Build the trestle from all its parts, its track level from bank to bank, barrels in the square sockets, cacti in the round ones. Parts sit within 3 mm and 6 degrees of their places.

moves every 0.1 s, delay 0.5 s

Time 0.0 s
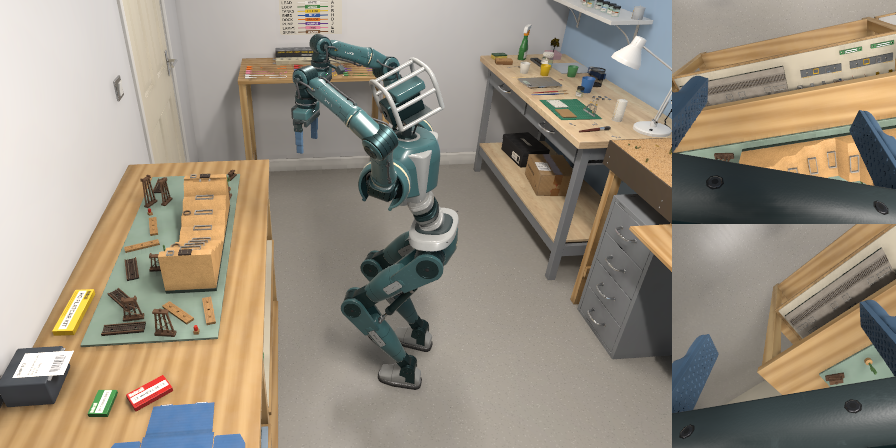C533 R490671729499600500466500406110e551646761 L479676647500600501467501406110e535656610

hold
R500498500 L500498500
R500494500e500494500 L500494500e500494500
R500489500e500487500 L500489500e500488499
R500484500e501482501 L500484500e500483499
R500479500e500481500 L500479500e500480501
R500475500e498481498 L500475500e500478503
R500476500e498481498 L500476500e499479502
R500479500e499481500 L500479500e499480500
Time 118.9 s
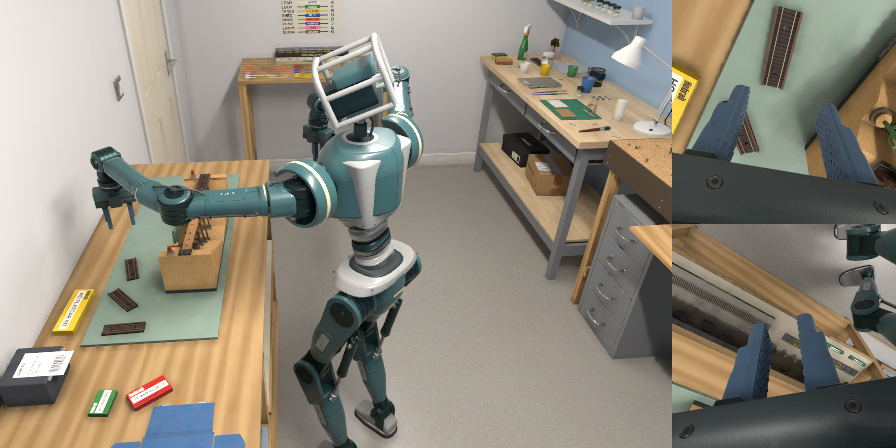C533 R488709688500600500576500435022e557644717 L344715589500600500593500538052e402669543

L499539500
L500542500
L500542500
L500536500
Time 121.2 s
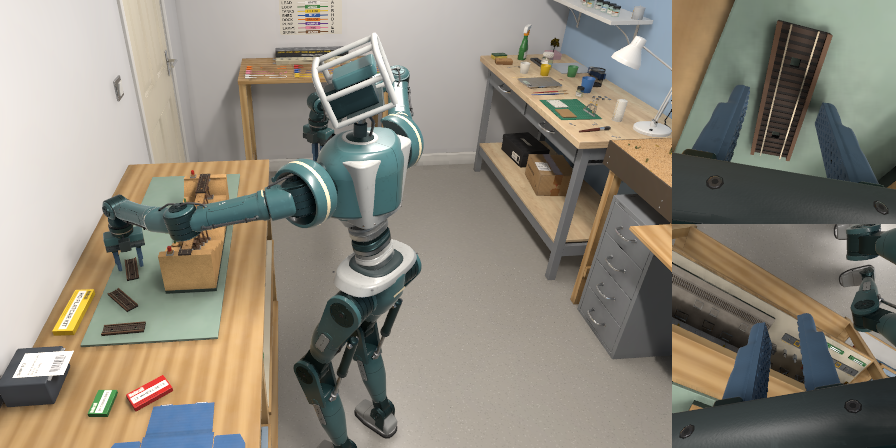C533 R488709688500600500576500435022e557644717 L343754588500600497593501536052e403684548

hold
hold
hold
hold
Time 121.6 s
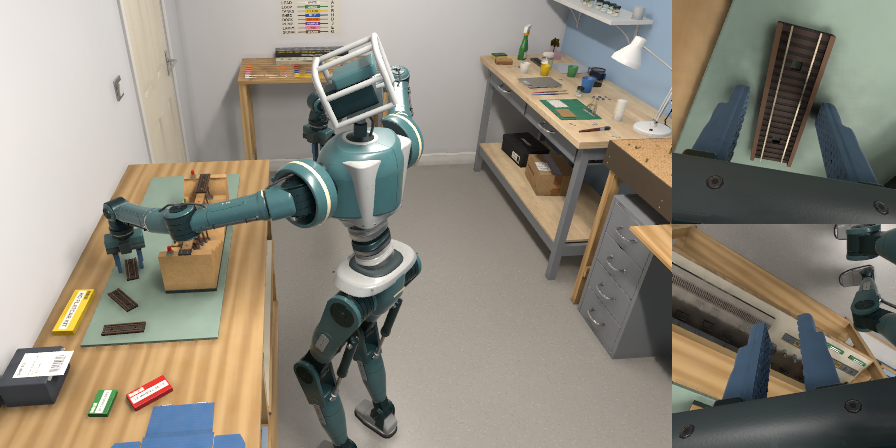C533 R488709688500600500576500435022e557644717 L343755588500600497593501536052e403685548

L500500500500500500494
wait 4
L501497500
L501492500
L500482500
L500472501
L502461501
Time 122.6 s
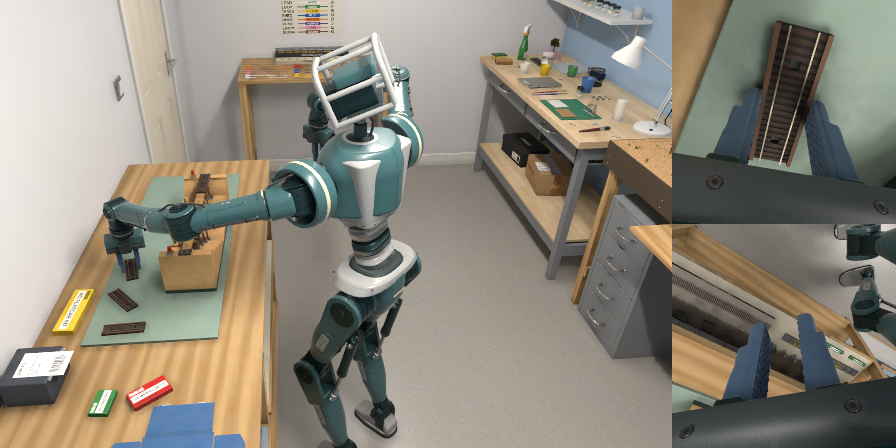C533 R488709688500600500576500435022e557644717 L343755588500600497593501536035e403685548

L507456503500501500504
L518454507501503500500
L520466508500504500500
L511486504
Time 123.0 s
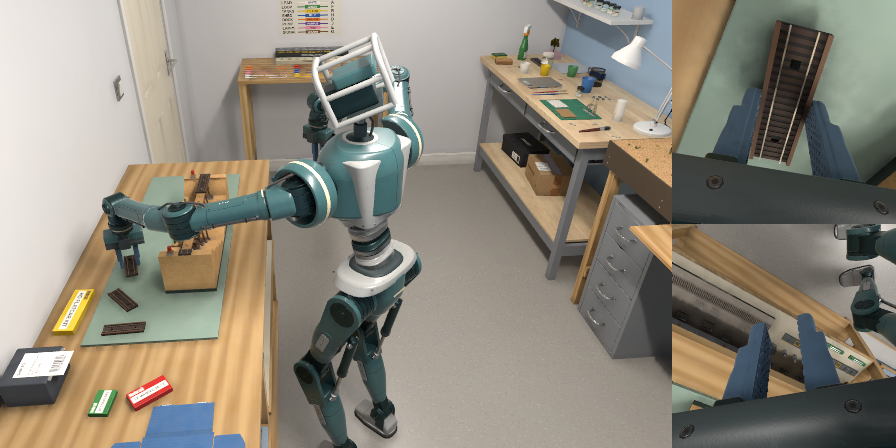C533 R488709688500600500576500435022e557644717 L343750589500600497593501536036e403683547

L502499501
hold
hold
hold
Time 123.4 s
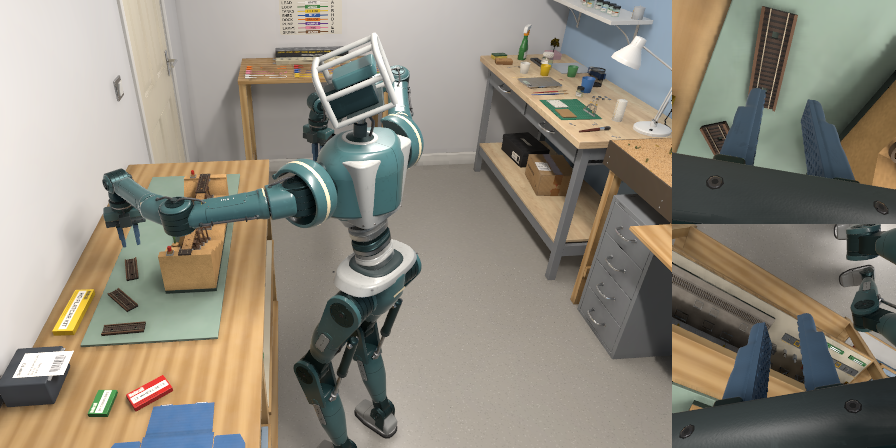C533 R488709688500600500576500435022e557644717 L348731591499600498594501533030e403676541

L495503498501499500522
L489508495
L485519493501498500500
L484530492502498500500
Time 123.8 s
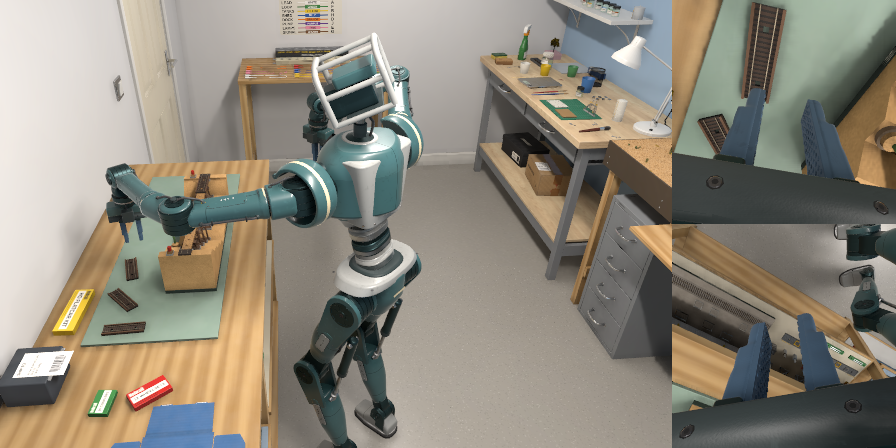C533 R488709688500600500576500435022e557644717 L349729591500600497595501533030e403675540

L489534495
L496532499
L499522500
L500512500
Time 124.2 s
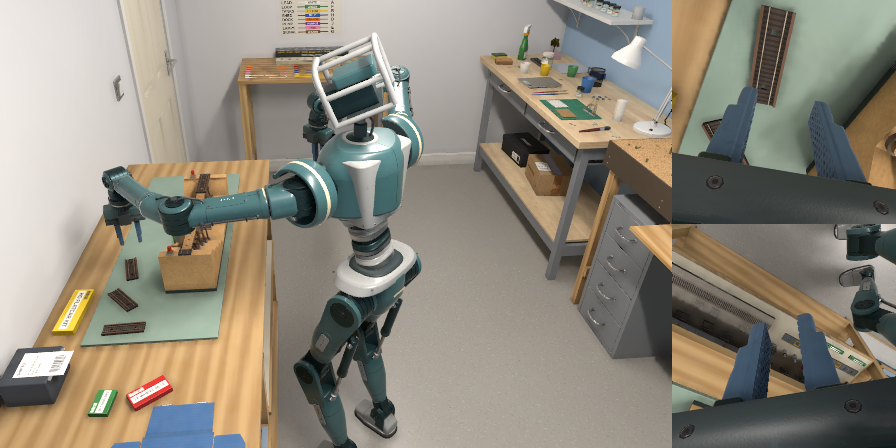C533 R488709688500600500576500435022e557644717 L346732590500600498594501534046e403675541

L500505500
hold
hold
L500503500499500500500
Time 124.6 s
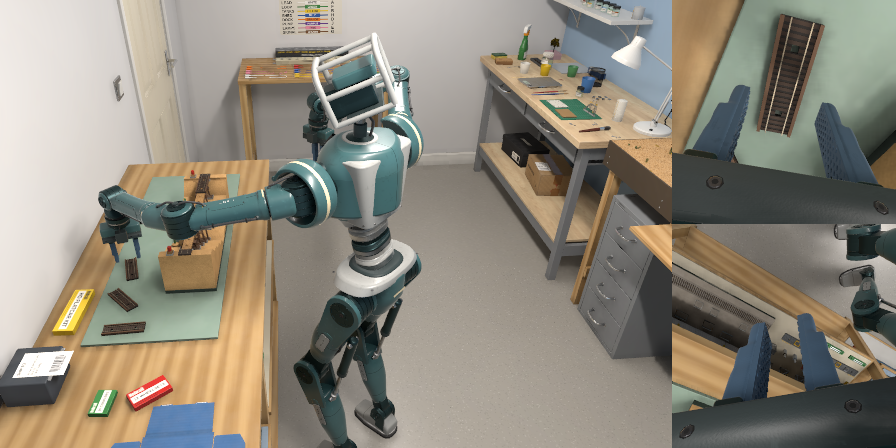C533 R488709688500600500576500435022e557644717 L342746588500600500594500535052e403681544

L500507500
L501512501499500499500
L501514501498500499500
L501512501
L500509500
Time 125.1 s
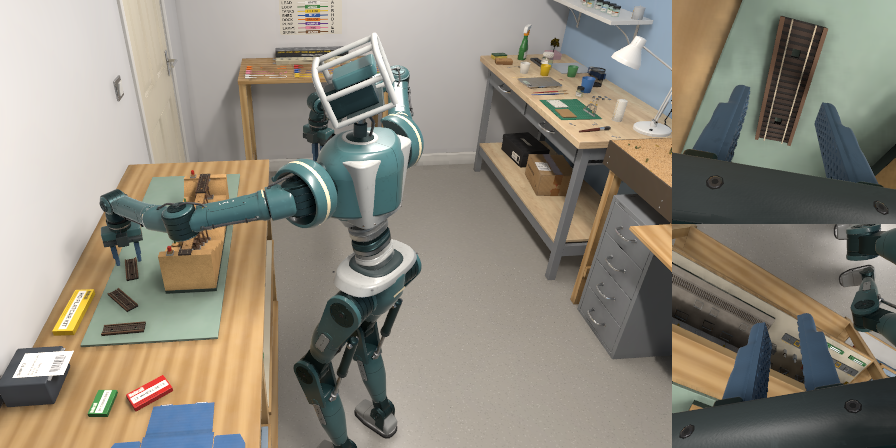C533 R488709688500600500576500435022e557644717 L342748588500600500594500535052e403682545

hold
L500501501
L500500501500500500476
L500500500
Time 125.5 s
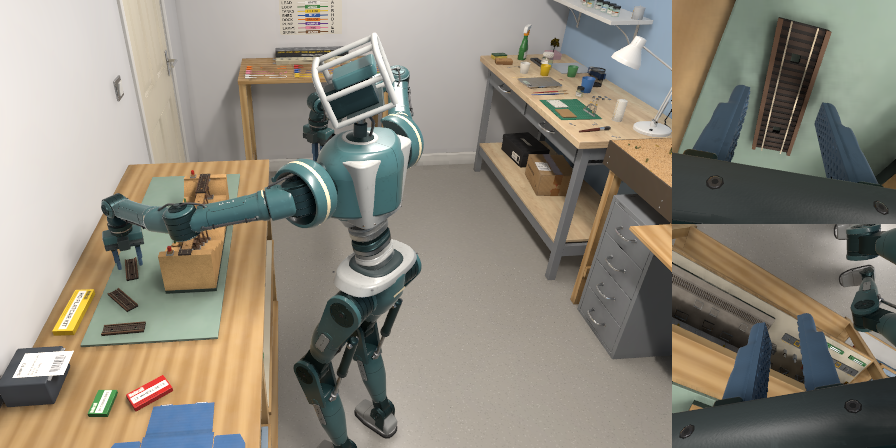C533 R488709688500600500576500435022e557644717 L343753588501600498594500535052e403684547

hold
hold
hold
hold
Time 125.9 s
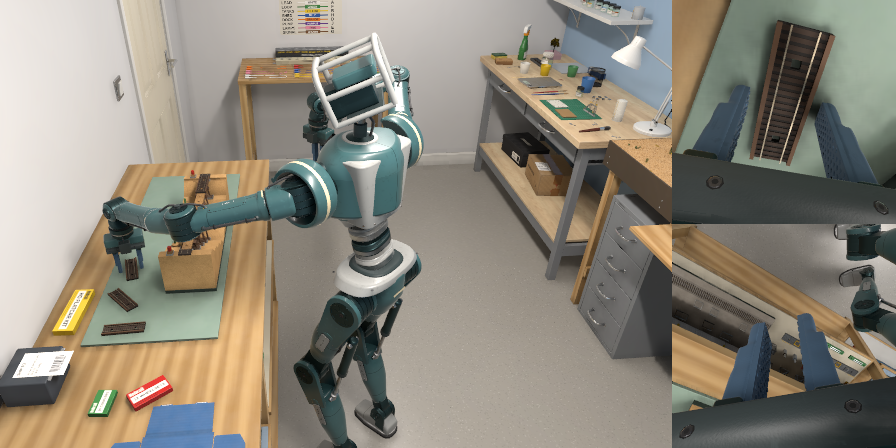C533 R488709688500600500576500435022e557644717 L343755588501600497594500535052e403685548

L500500500500500500492
hold
hold
hold
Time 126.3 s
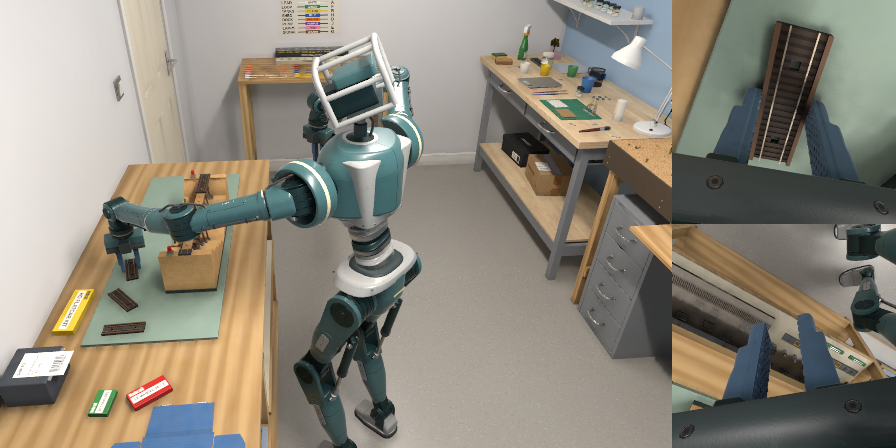C533 R488709688500600500576500435022e557644717 L343755588501600497594500535035e403685548

hold
L500497500
L500492500
L500482500
L500472501
L502462501
L507455503500501500500
L519453507500503500500
L531455512500505500500
L542458517501507499500
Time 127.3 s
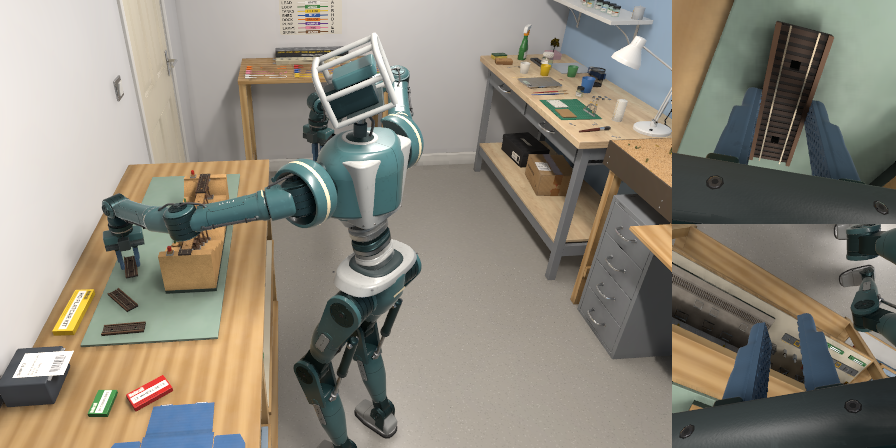C533 R488709688500600500576500435022e557644717 L343751589501600497594500535035e403683547

L551463521501508499500
L555474523500508499500
L555486523500509499500
L554494523501509499500
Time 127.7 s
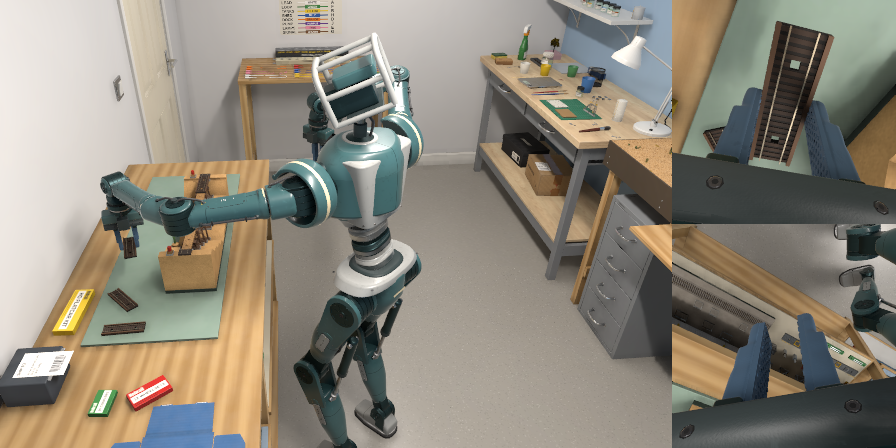C533 R488709688500600500576500435022e557644717 L347733590500600498594501533035e403676541

L550499521501508499500e499497502
L538501516500506498500
L526501511500504498500
L513502506
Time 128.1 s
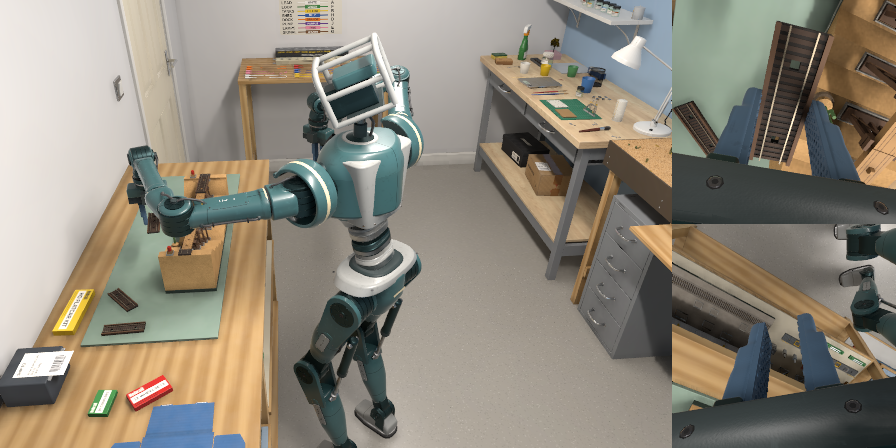C533 R488709688500600500576500435022e557644717 L367717599499600498598501522035e404672534

L504502503
L501501501
hold
hold
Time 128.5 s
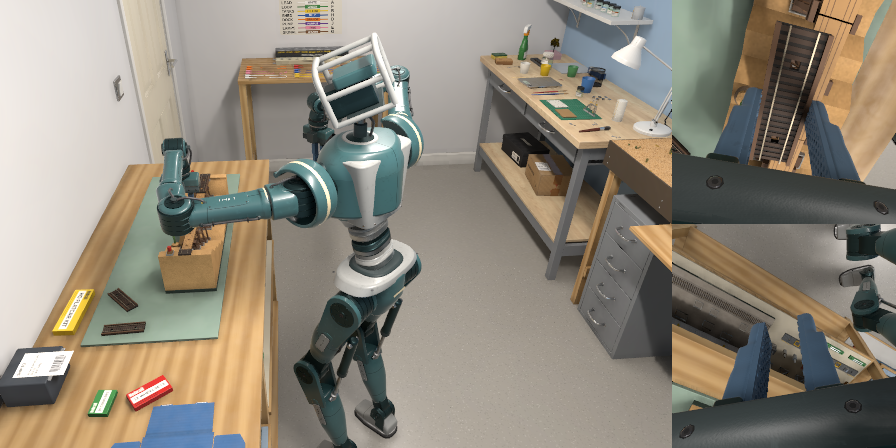C533 R488709688500600500576500435022e557644717 L388715607499600499599501510035e404671535

L500502500499501500500
L501505500498502501500
L501509500
L500511500
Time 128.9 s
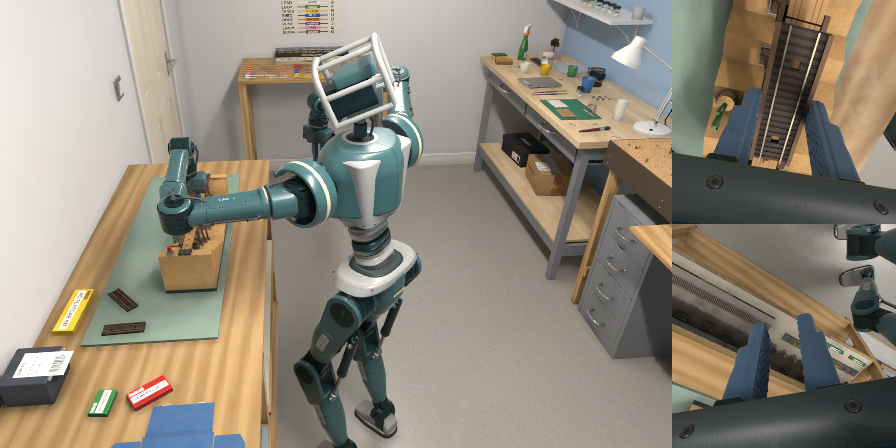C533 R488709688500600500576500435022e557644717 L392716609501600499600499509035e404671535

L499509500
L499505500
L500503500
L500503500
L500504500
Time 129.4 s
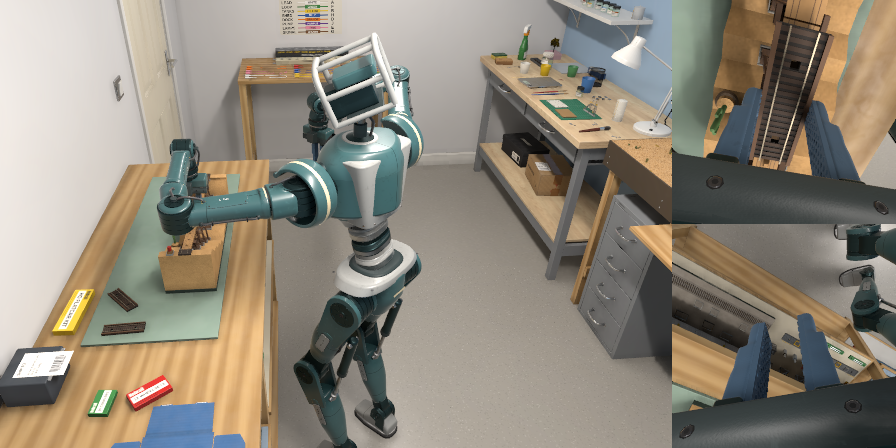C533 R488709688500600500576500435022e557644717 L392718609500600497600500507035e404672536

L500504500
hold
hold
L500500500
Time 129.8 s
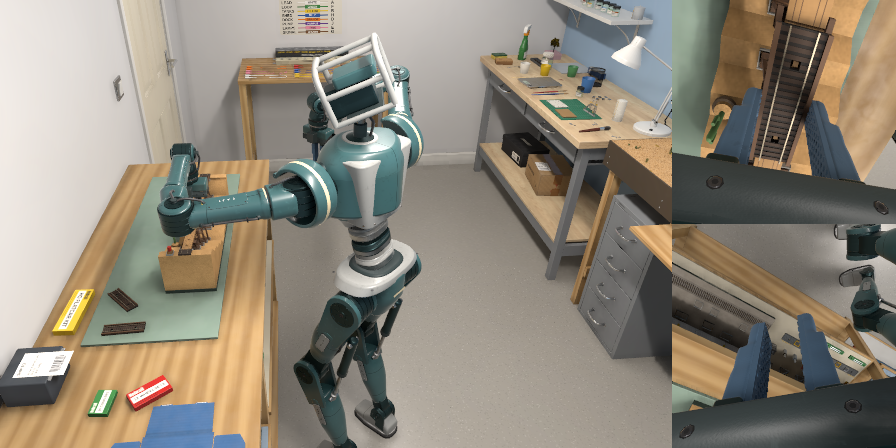C533 R488709688500600500576500435022e557644717 L392721609500600497600500507035e404673536

hold
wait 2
L500500500500500500510
L500500500500500500509
hold
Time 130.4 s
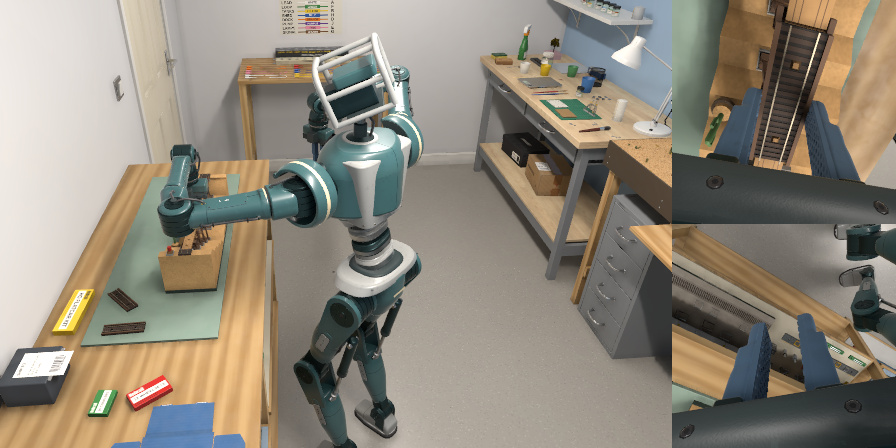C533 R488709688500600500576500435022e557644717 L392721609500600497600500507035e404673536

hold
hold
L500498500
L500495500
L500487500
